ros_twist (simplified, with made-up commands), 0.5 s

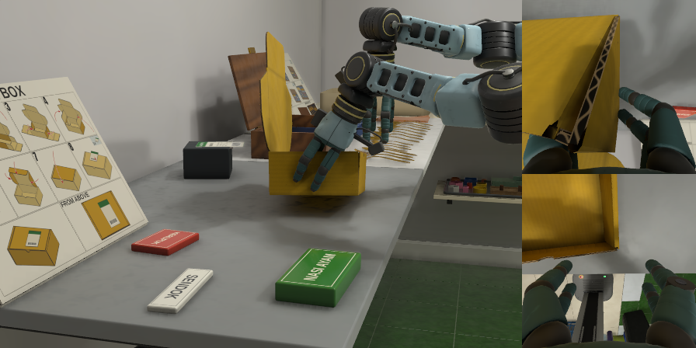R 567 -107 937, 1 -7 -100, 4 -100 7, 98, tips 19 -57 131, 19 57 131, -19 57 131, -19 -57 131. L 664 113 874, 48 0 -88, 0 100 0, 25, tips 18 19 129, 19 -22 127, -19 -16 129, -19 21 130. Base. Camera 372 1392 1139, 28 -94 -19, -96 -29 -1

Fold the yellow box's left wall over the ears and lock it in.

right_twist: {linear: {x: 0.000, y: 0.000, z: 0.000}, angular: {x: 0.00, y: 0.00, z: 0.00}}
right_gripper: {position: 0.098}
right_thumb: {thumb_x: 0.000, thumb_y: 0.000, thumb_z: 0.000}
right_index: {index_x: 0.000, index_y: 0.000, index_z: 0.000}
right_middle: {middle_x: 0.000, middle_y: 0.000, middle_z: 0.000}
right_ring: {ring_x: 0.000, ring_y: 0.000, ring_z: 0.000}
left_twist: {linear: {x: 0.001, y: 0.000, z: -0.070}, angular: {x: -0.01, y: 0.02, z: 0.00}}
left_gripper: {position: 0.022}
left_thumb: {thumb_x: 0.002, thumb_y: 0.000, thumb_z: 0.004}
left_index: {index_x: 0.000, index_y: 0.007, index_z: 0.005}
left_middle: {middle_x: 0.000, middle_y: 0.002, middle_z: 0.003}
left_ring: {ring_x: 0.000, ring_y: -0.015, ring_z: -0.002}
cmd_vel: {linear: {x: 0.000, y: 0.000}, angular: {z: 0.000}}
